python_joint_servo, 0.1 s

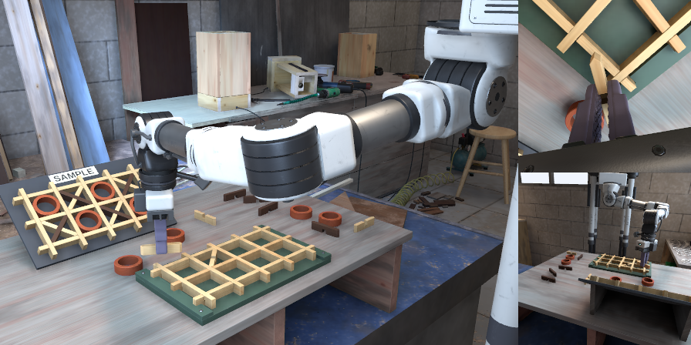R joints -71 83 97 100 99 85 108, 717 180 68, 1 0 -100, -67 74 0, 8. Torso joints 658. Base. Camera 91 888 515, 48 -82 -31, -86 -51 1
arm.servo_j([-1.246, 1.441, 1.685, 1.749, 1.725, 1.476, 1.888])
arm.gripper.move(0.008)
torso.move(0.658)
base.move(0.000, 0.000, 0.000)

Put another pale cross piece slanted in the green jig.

arm.servo_j([-1.391, 1.441, 1.716, 1.929, 1.740, 1.478, 1.965])
arm.gripper.move(0.000)
